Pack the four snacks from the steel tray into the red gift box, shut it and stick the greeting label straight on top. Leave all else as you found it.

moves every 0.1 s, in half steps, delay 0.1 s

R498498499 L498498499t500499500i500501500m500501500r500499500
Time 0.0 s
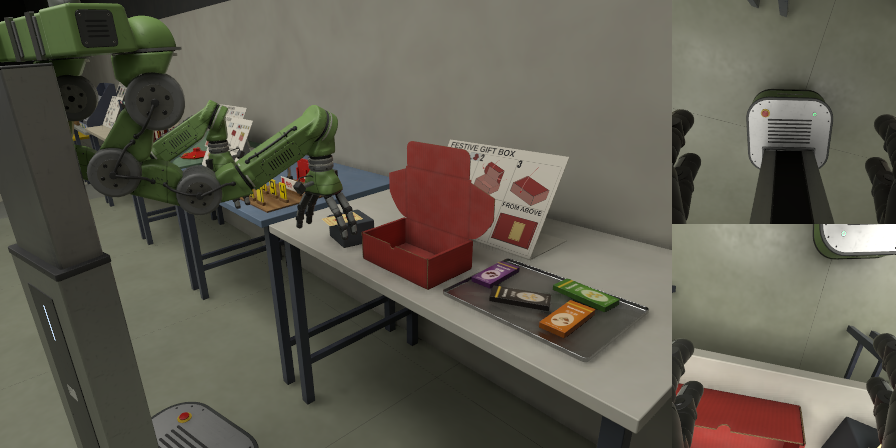C521 R485600527500600500422500563126t518426647i518574647m482574647r482426647e416565506 L406600598500600500578500437126t518574647i518426647m482426647r482574647e340565570

R498498503500502500500t500506500i500494500m500494500r500506500 L496498507500496500500t500494500i500506500m500506500r500494500
R497500510500508500500t500512500i500489500m500489500r500511500 L495498520500488500500t500488500i500512500m500512500r500488500
R495502518500514500500i500489500m500489500r500511500 L493496544500474500500t500488500i500512500m500512500r500488500
R495502525500520500500t500509499i500489499m500489499r500511499 L489494567500458500500t500491500i500511500m500511500r500489500
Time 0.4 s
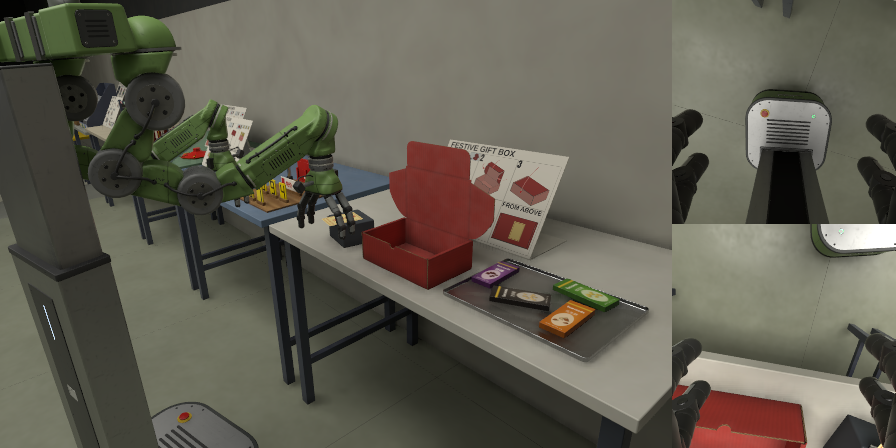C521 R484600529500600500425500566115t518435647i518565647m482565647r482434647e416565506 L406600602500600500582500442115t518565647i518435647m482435647r482565647e341565571

R495504534500524500500t500506500i500489500m500489500r500511500 L486494584500448500500t500494500i500511500m500511500r500489500
R493504540501530498500t500505500i500489500m500489500r500511500 L486492593501444498500t500495500i500511500m500511500r500489500
R491504543501534498500t500506500i500488500m500488500r500512500 L483490594501444498500t500495500i500511500m500511500r500489500
R492504546500536500500t500507500i500489500m500489500r500511500 L481490590501442498500t500494500i500511500m500511500r500489500
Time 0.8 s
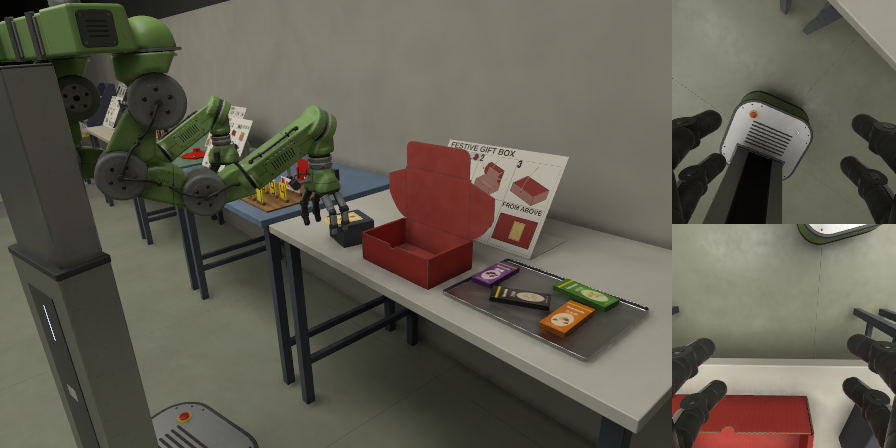C521 R484602537500600500440500580094t518443647i518553647m482553647r482447647e417567508 L403599621500600499598500479093t518556647i518448647m482448647r482552647e345564577

R491504548502538501500t500508500i500490500m500490500r500510500 L477490588498442499500t500492500i500510500m500510500r500490500
R493504549502538501500t500508500i500495500m500495500r500505500 L474490582497444498500t500492500i500504500m500504500r500496500
R492506551500536500500t500508500i500496500m500496500r500504500 L468492576494444494500t500491500i500503500m500503500r500496500
R492506551501536498500t500501500i500499500m500499500r500501500 L464492571492444493500t500502500i500502500m500502500e495486541
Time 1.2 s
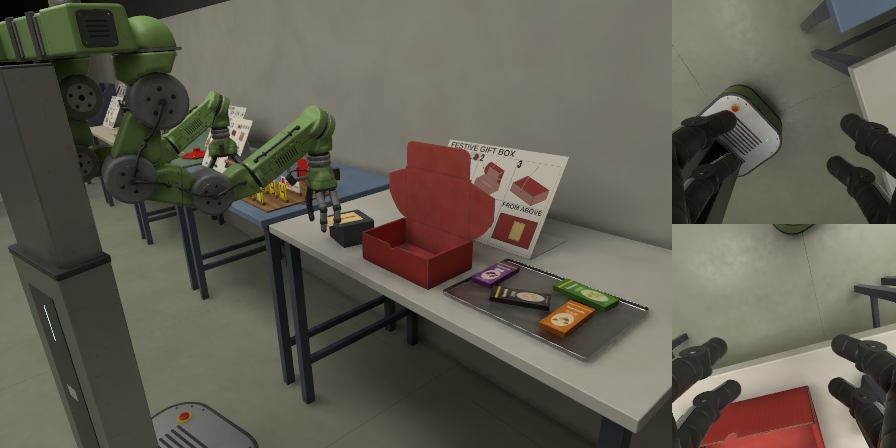C521 R482603548500600499466500594074t518452647i518543647m482543647r482457647e420568511 L398597640502600496598499522074t518548647i518457647m482457647r482543647e349562587

R491504548503538499500t500506500i500484498m500484498r500516498 L460490567491444492500t500494500i500517498m500517498r500483498e488480537
R491504548502538501500t500501500i500499500m500499500r500501500 L455490562490444490500t500500499i500501500m500501500r500499500e483482534
R492504546500536500500t500504500 L451492557488444489500t500496500e478486534
R493504544501534498500t500502500 L450492555486446488500t500496499i500498500m500498500r500502500e477488533
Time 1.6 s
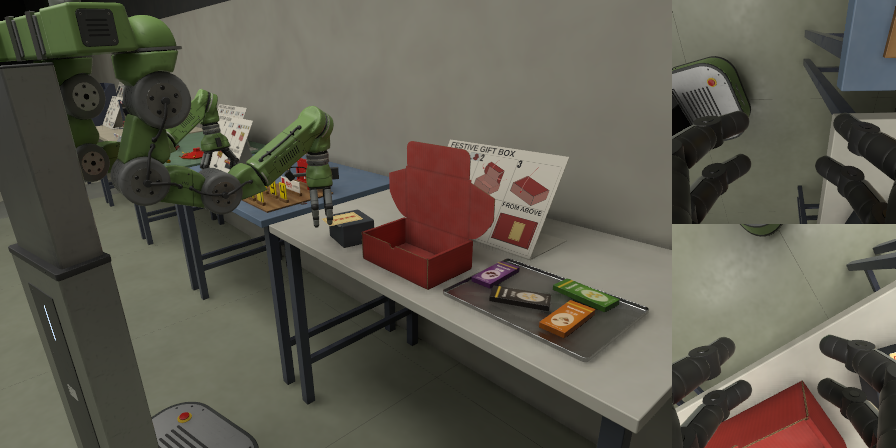C521 R481605559499600499494501600063t518457647i518535646m482535646r482465646e423569516 L390595654512599490579497561063t518544647i518465646m482465646r482535646e346558596

R494504538503530499500e510502519 L451492550486448488500t500497500i500496500m500496500r500504500e476490530
R496502532503526499500e509496517 L454492548488450489500e477494528
R495502525501522498500e505496512 L462494538491460492500e482500524
R495502518500514500500e504498509 L473496524494474494500e487502518
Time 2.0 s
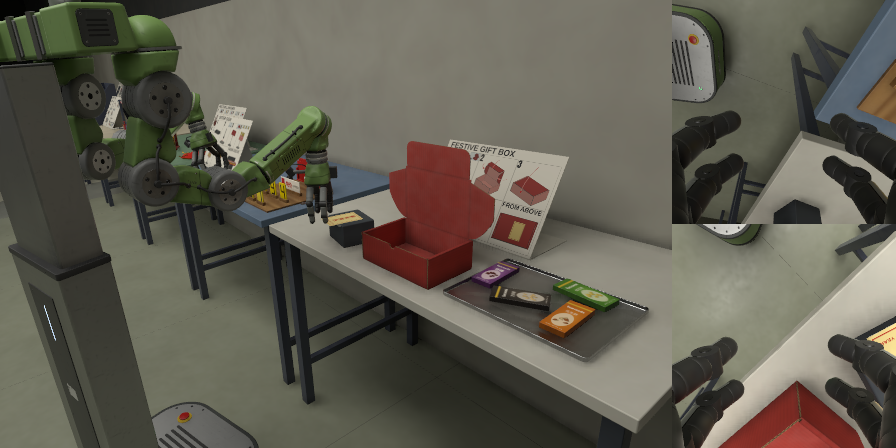C521 R480605567500600500514500599066t518459647i518540647m482540647r482460647e425569520 L381594665524596487553498585065t518541646i518460647m482460647r482539647e341555603

R498500508502508501500e503498506 L487496511498486496500
L496496502
L499498497500498500500
R499498497
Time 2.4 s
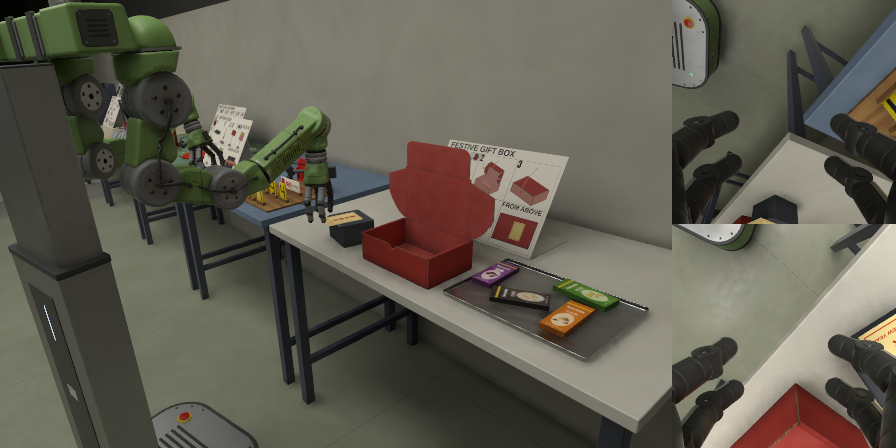C521 R479606570500600500521500598066t518459647i518540647m482540647r482460647e425569521 L378594668528595487541500591066t518541646i518459647m482459647r482541647e339556605

hold
L498498499
hold
R499498497
hold
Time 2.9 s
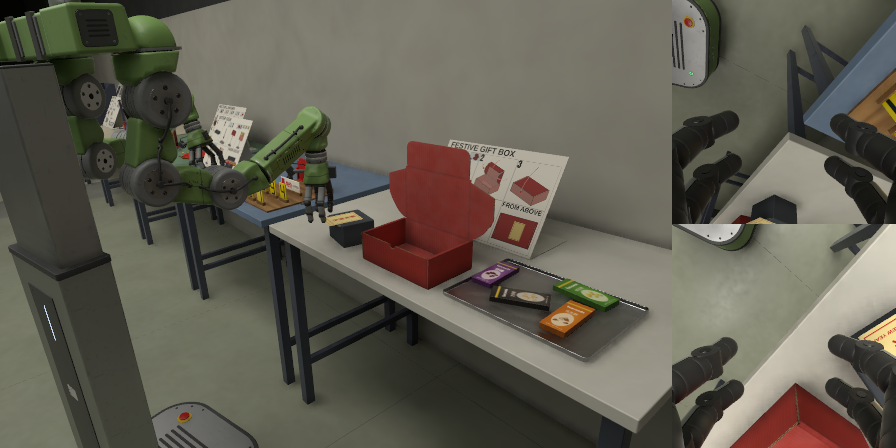C521 R479606570500600500521500598066t518459647i518540647m482540647r482460647e425569521 L378594668529595487541500591066t518541646i518459647m482459647r482541647e339556605

hold
hold
B501498499
B504491497
B507482494
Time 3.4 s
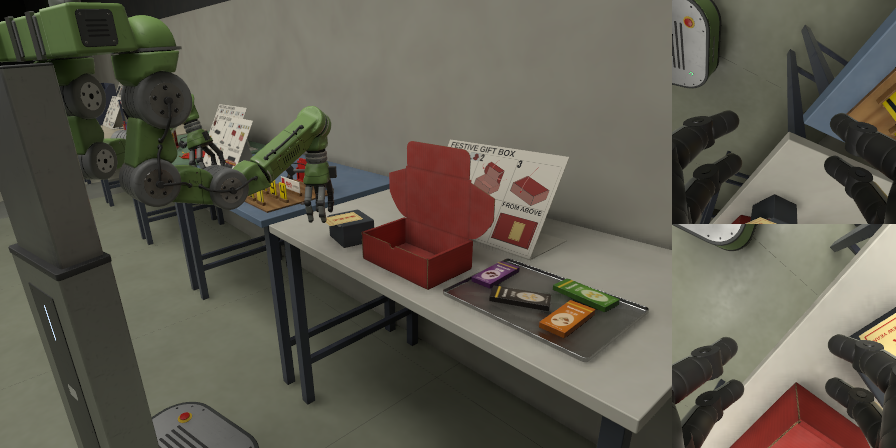C521 R480605569500600500521500598066t518459647i518540647m482540647r482460647e425569521 L378594668529595487541500591066t518541646i518459647m482459647r482541647e339556605

B511473490
R508504493 B514466487
B517458485
B519452483
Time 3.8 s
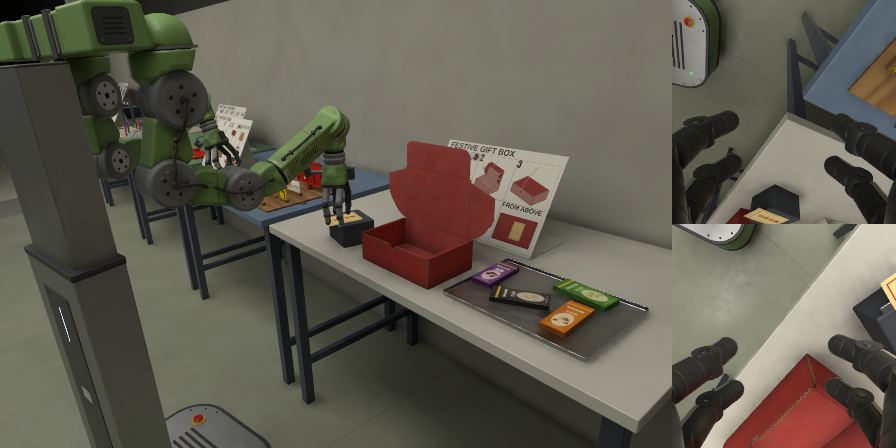C521 R492605562500600500524500597066t518459647i518540647m482540647r482460647e437569516 L393594664528595486543500590066t518541646i518459647m482459647r482541647e353556602

B521447481
B522443479
B524439478
B524437477
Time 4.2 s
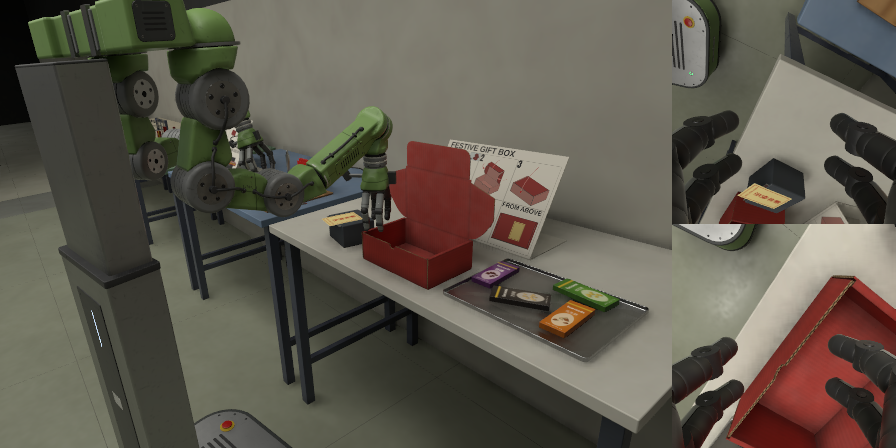C521 R522606544500600500530500595066t518459647i518540647m482540647r482460647e460569503 L430594652527595484549500587066t518541646i518459647m482459647r482541647e381556594

B525436477
B525437477
B524439478
B522443479
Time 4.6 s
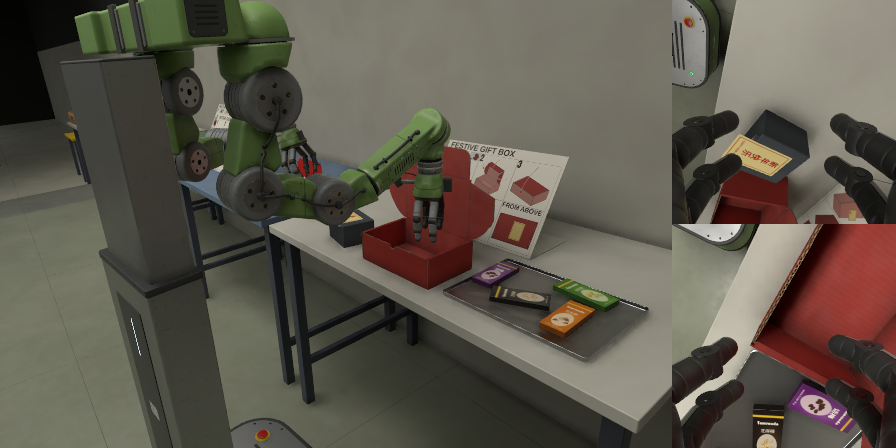C521 R552606522500600500537500593066t518459647i518540647m482540647r482460647e487569486 L468594637526595483555500583066t518541646i518459647m482459647r482541647e415556582

B520448481
B519453483
B517459485
B514466488
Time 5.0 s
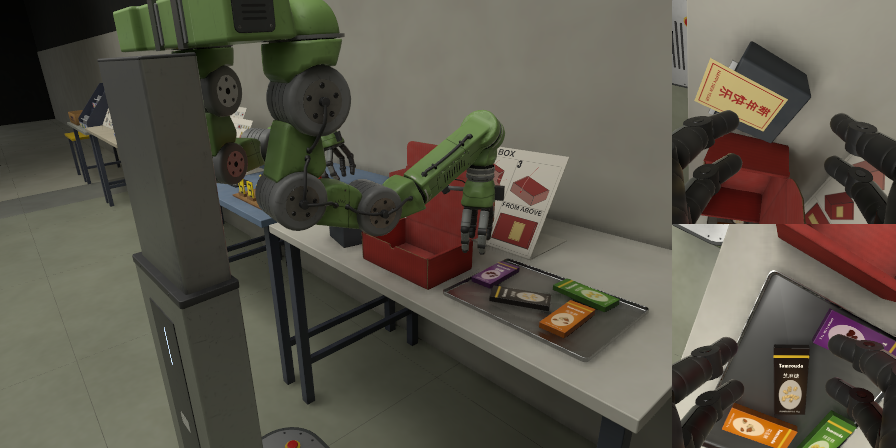C521 R575606503500600500542500591066t518459647i518540647m482540647r482460647e509569470 L498593622525595481560500580066t518541646i518459647m482459647r482541647e443556570

B510475491
B506484494
B503492497
hold
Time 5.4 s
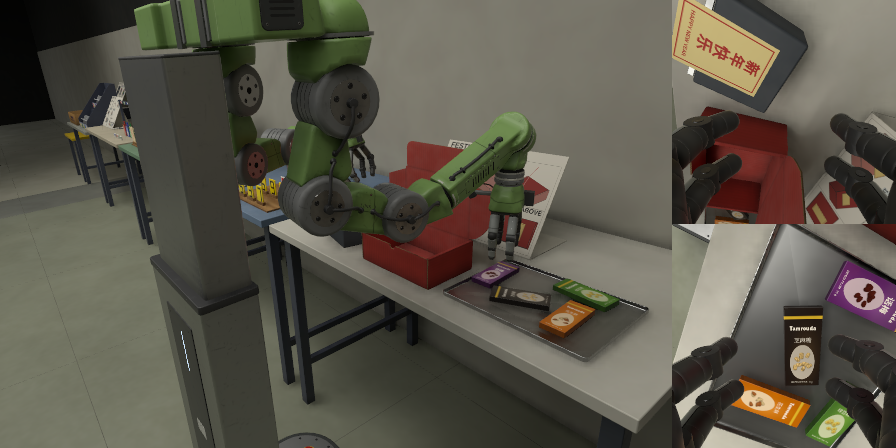C521 R585606495499600501544500590066t518459647i518540647m482540647r482460647e519569461 L510594615524595481562500579066t518541646i518459647m482459647r482541647e456556564

hold
hold
hold
hold
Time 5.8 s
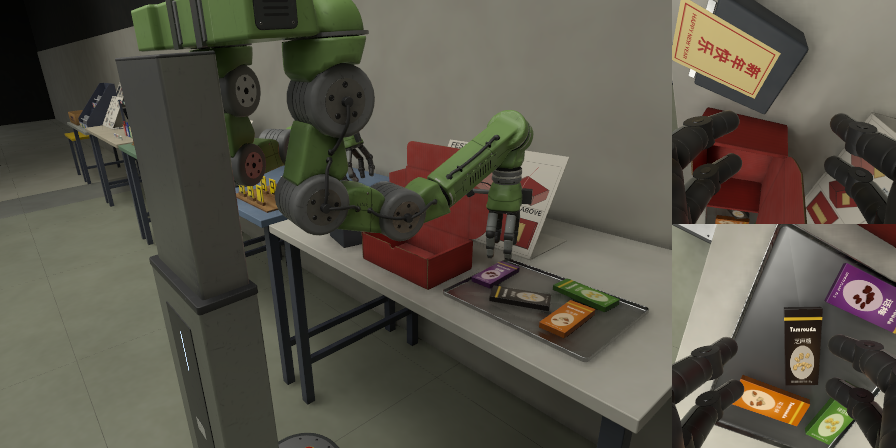C521 R584605495500600500544500590066t518459647i518540647m482540647r482460647e520569461 L510594616525595481562500579066t518541646i518459647m482459647r482541647e457556564

hold
hold
hold
hold
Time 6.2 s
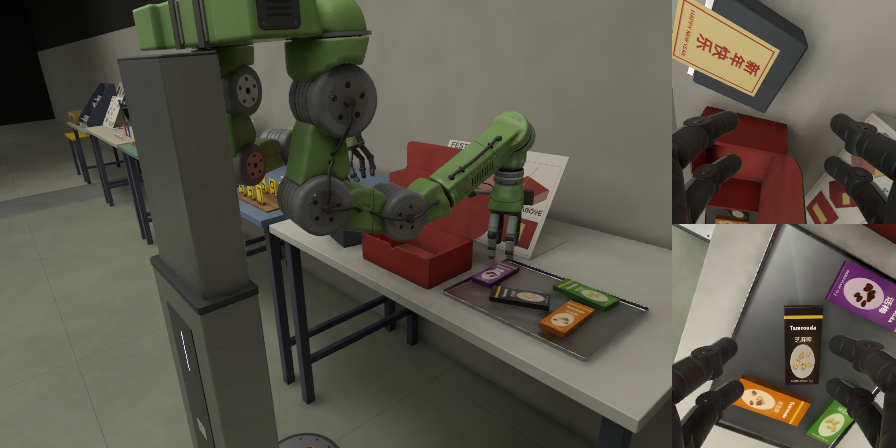C521 R585606495500600500544500590066t518459647i518540647m482540647r482460647e520569461 L510594615524595481562500579066t518541646i518459647m482459647r482541647e457556564

R506512501
R519528504e515510506
R533546507500502500500
R542560510
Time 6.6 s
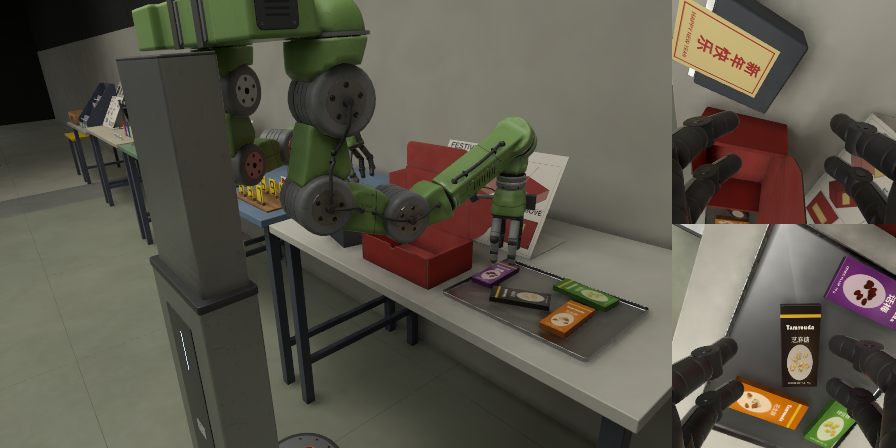C521 R587610496500600500544500590066t518459647i518540647m482540647r482460647e521570462 L510594616525595481562500579066t518541646i518459647m482459647r482541647e457556564

R536552509501502498500
R522534506
R509516500
hold
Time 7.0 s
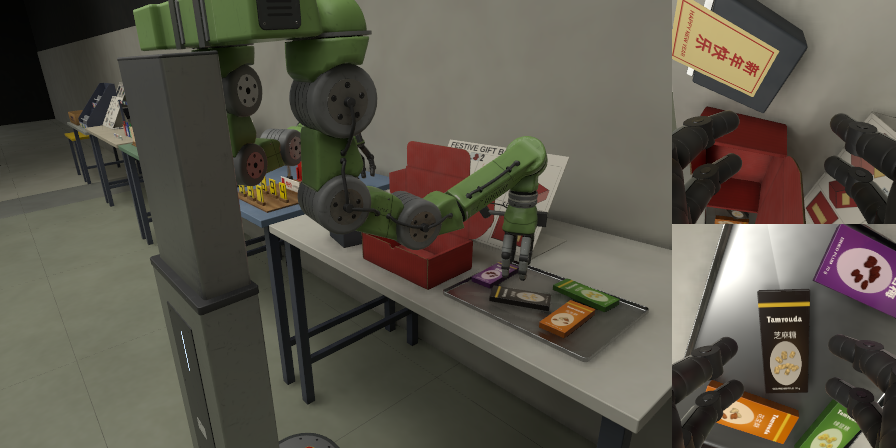C521 R594620498499600500546501589066t518459647i518540647m482540647r482460647e527575464 L510594616524595481562500579066t518541646i518459647m482459647r482541647e457556564

hold
hold
R501510498
R505524496
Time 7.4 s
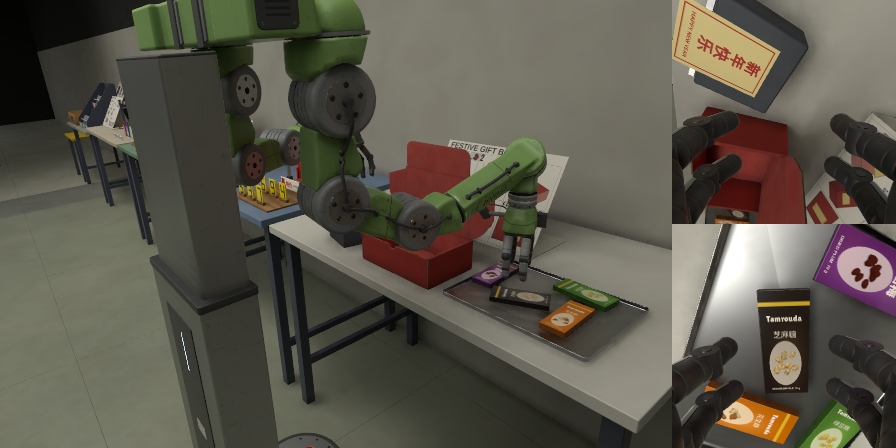C521 R594620498500600500546500589066t518459647i518540647m482540647r482460647e527575464 L510594616525595481562500579066t518541646i518459647m482459647r482541647e457556564

R508542493
R511558493
R508556493
R505546496
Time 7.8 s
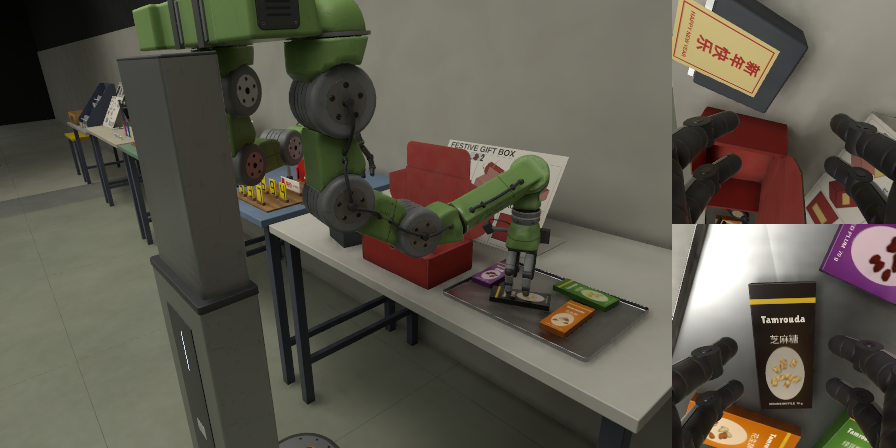C521 R597631497499600500546500589066t518459647i518540647m482540647r482460647e528579464 L510594616524595481562500579066t518541646i518459647m482459647r482541647e457556564

R502534497
R499524497
R497516498
R498508499
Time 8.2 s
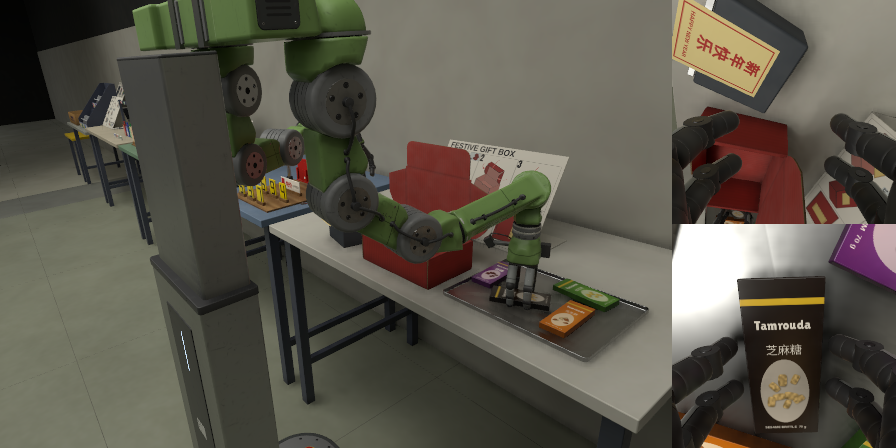C521 R597638496500600500545500589066t518459647i518540647m482540647r482460647e528582463 L510594616524595481562500579066t518541646i518459647m482459647r482541647e457556564

R498504499
Ri500501500m500501500
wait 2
R499500497t500505500i500495500m500495500r500505500
R499498497
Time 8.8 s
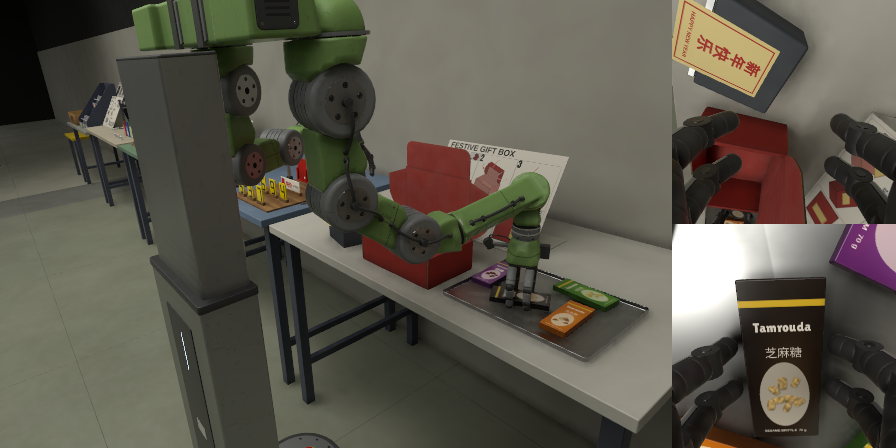C521 R597639496500600500546500589065t518459647i518540647m482540647r482459647e527582463 L510594616525595481562500579066t518541646i518459647m482459647r482541647e457556564

Rt500505500
R498498499t500505500i500495500m500495500r500505500
Rt500505500i500495500m500495500r500505500
Rt500505500i500495500m500495500r500505500
Rt500502499i500497499m500497499r500503499
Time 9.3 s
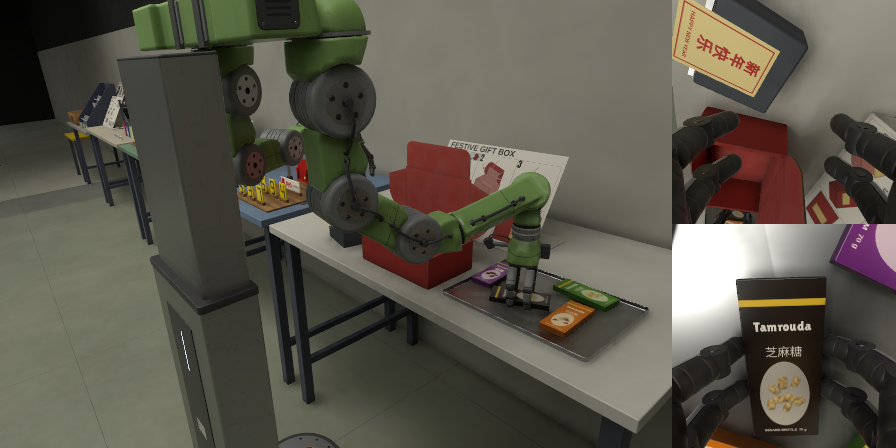C521 R597639496500600500546500589053t518466647i518535647m482535647r482466647e527582463 L510594616524595481562500579066t518541646i518459647m482459647r482541647e457556564

Rt500508498i500488498m500489498r500511498
R498496499t500513497i500481496m500481496r500518496
R498486499t500515497i500478495m500478495r500521495
R498472499m500479495
R492454502500496500500
R483440509500492500500
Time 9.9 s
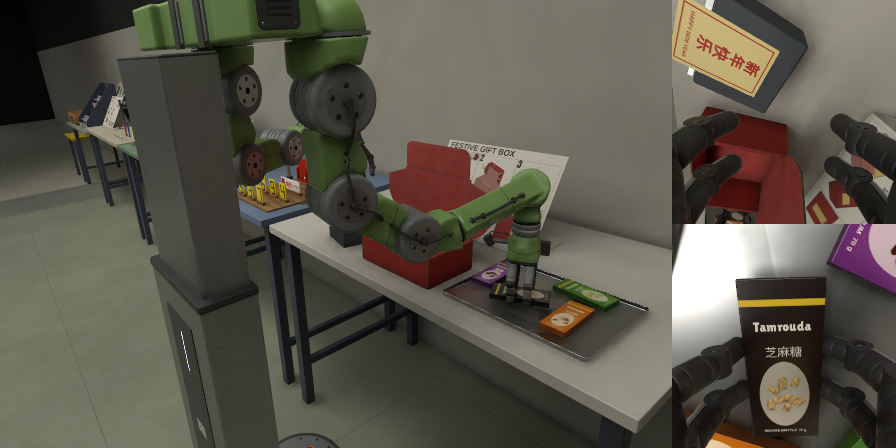C521 R597637496500600500545500589051t518467646i518533646m482533646r482467646e527581463 L510594616524595481562500579066t518541646i518459647m482459647r482541647e457556564

R464438523500484500500
R443444539499474502500
R431450548499468502500
R425454554500466500500
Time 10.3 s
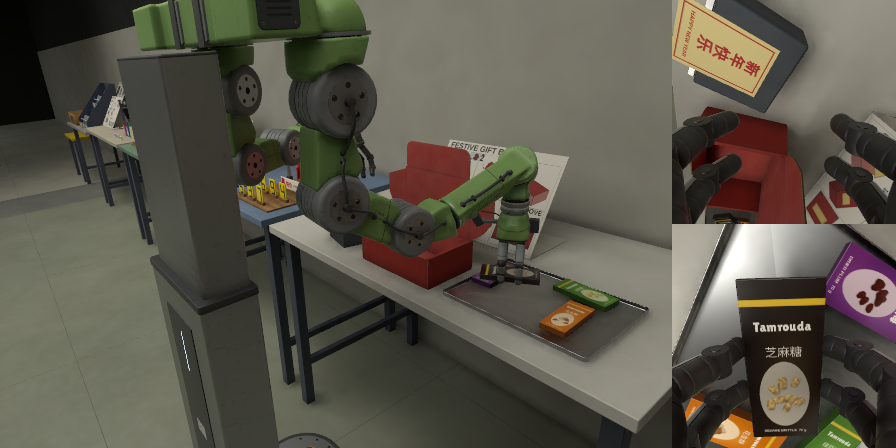C521 R590623501500600500534500594051t518467646i518533646m482533646r482467646e524578464 L510594615524595481562500579066t518541646i518459647m482459647r482541647e457556564

R427462560499466502500
R429468563499464502500
R433478570499464502500
R435486574499466502500e485480526 Le502502501
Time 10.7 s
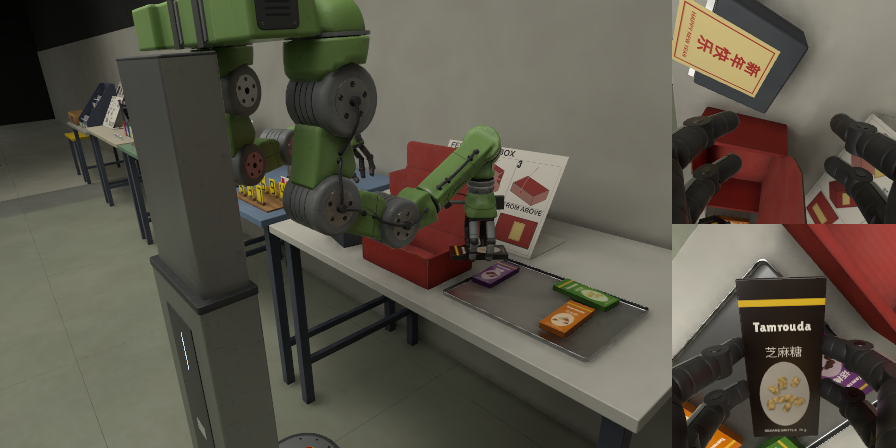C521 R574615514501600500509500600051t518467646i518533646m482533646r482467646e517575467 L510594616524595481562500579066t518541646i518459647m482459647r482541647e457556564

R437494579502466501500e491484532
R439498583502464501500e495492536
R440500581502466501500e499496543
R440500581502466501500e496492544
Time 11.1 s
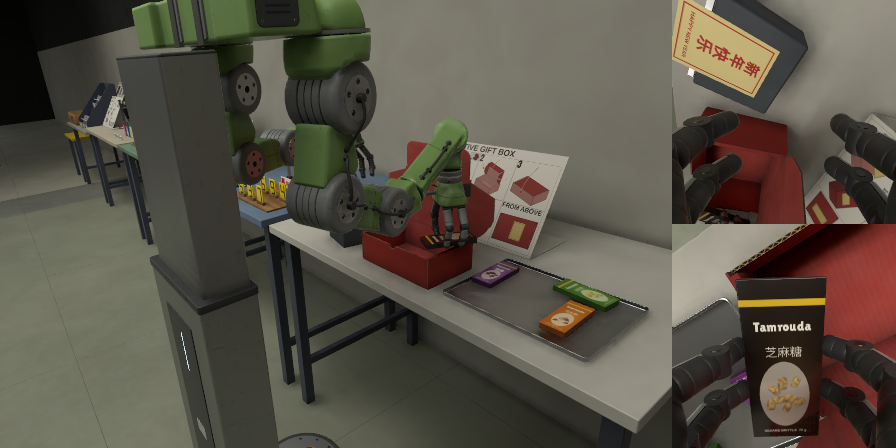C521 R560613532501600499482501598051t518467646i518533646m482533646r482467646e514572474 L510594616524595481562500579066t518541646i518459647m482459647r482541647e457556564

R441500584502464501500
R441500584502464501500
R444498578502468501500
R449498570502470501500
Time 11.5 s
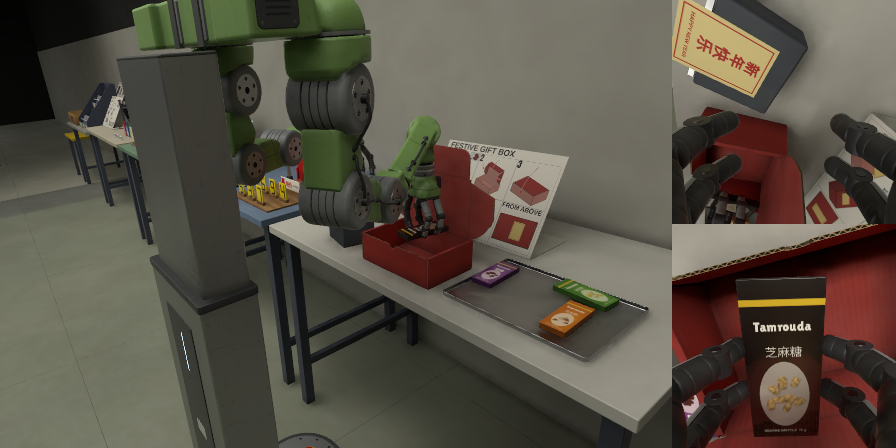C521 R547614551500600499456501590051t518467646i518533646m482533646r482467646e513569484 L510594616524595481562500579066t518541646i518459647m482459647r482541647e457556564

R461498552503478499500
R478498531503486499500
R489498512
hold
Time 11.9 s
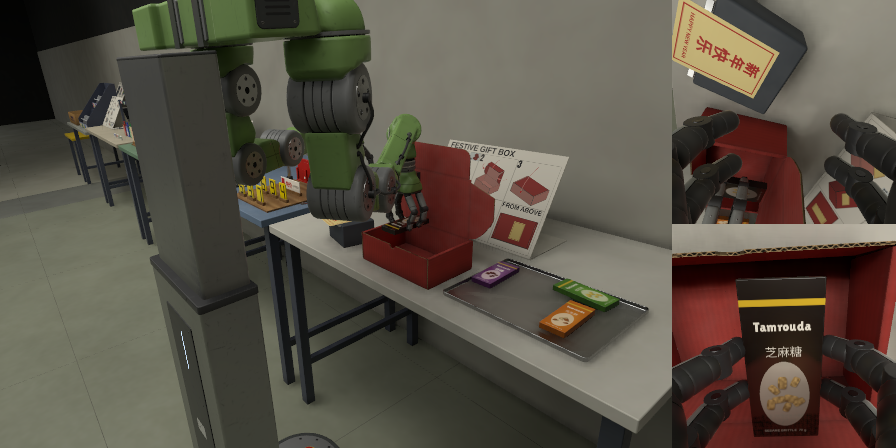C521 R539614563501600499442501581051t518467646i518533646m482533646r482467646e511567493 L510594616525595481562500579066t518541646i518459647m482459647r482541647e457556564

R500500496502500501500
hold
R501500498
R499508497
